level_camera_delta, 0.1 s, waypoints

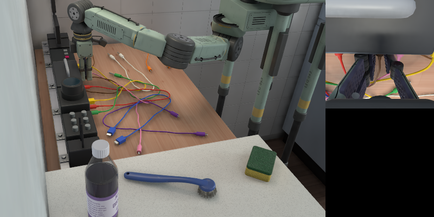R -247 657 1168, 0 100 0, -34 0 94, 15. Base. Camera 714, 4 56 83, 100 -7 0

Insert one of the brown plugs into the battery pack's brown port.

R509490495500500500533 B500500500
